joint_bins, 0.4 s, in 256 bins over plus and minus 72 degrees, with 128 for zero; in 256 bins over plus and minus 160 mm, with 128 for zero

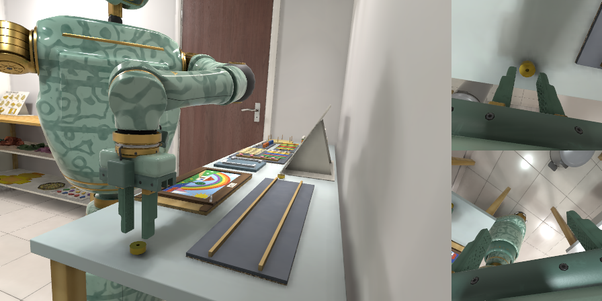R joints 124 52 -93 81 -130 138 158, 529 -355 324, 0 0 -100, 0 -100 0, 110. L joints 90 2 -94 67 113 -99 44, 532 -26 44, 0 0 -100, 79 61 0, 31. Torso joints 274. Base. Camera 946 -106 240, -86 48 -16, 48 87 5

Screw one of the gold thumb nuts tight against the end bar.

128 128 128 128 128 128 128 255 123 127 128 124 123 131 116 71 128 128 128 128
